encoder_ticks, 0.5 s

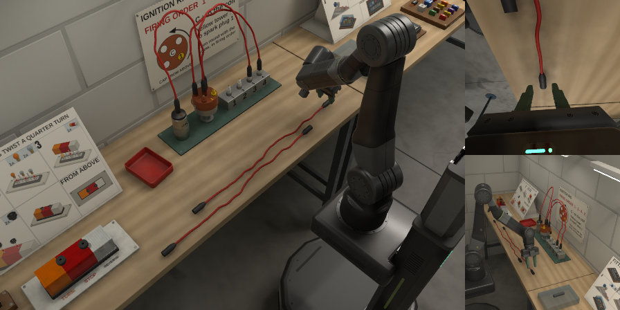R joints 12 19 112 -29 48 -83, 398 -213 50, 1 -37 -93, 100 2 0, 38. Torso joints 385. Base. Camera -219 813 1118, 47 -43 -77, -70 -72 -3
2185,2269,3319,1713,2589,1100,38,385,0,0,2048

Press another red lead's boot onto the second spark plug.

2208,2318,3344,1672,2518,1134,38,385,0,0,2048
